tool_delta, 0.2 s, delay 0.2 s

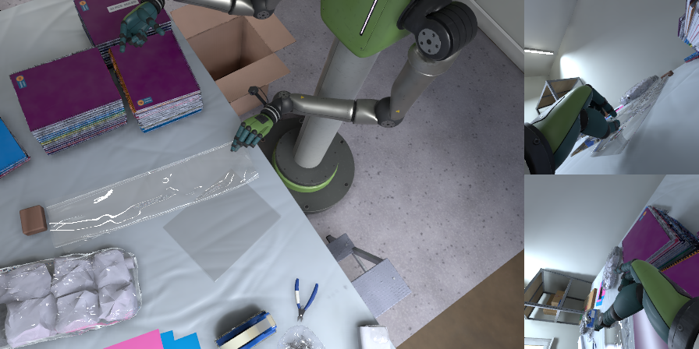R -248 902 768, 36 -13 -92, -89 23 -38, 72, tips 15 -12 123, 16 105 124, 6 43 74, -10 40 66, -22 39 60. L 20 1119 561, -52 55 -65, 36 84 42, 0, tips 15 -34 124, 16 -55 126, 7 -44 74, -10 -40 66, -21 -39 60. Camera 1163, 9 92 39, 100 -9 0

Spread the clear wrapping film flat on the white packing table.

R500500500500500500499t500500500i500500500m500500500r500500500l500500500 L500504500t500493500i501509498m500500500r500500500l500499500
